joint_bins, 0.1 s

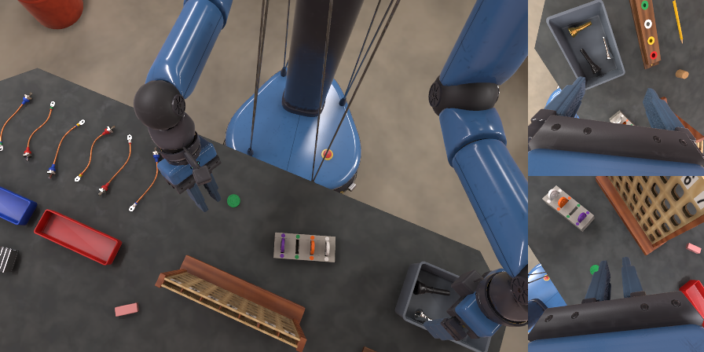R joints 1 -13 119 21 -77 120, 451 -144 158, 46 34 -82, 81 -54 23, 22. L joints 15 14 104 2 -105 -143, 540 327 209, 23 3 -97, 76 -63 16, 94. Torso joints 808. Camera 525 -10 855, -20 -5 -98, -24 97 0

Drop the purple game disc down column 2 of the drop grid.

122 128 128 123 131 122 59 128 128 128 128 128 128 255 128
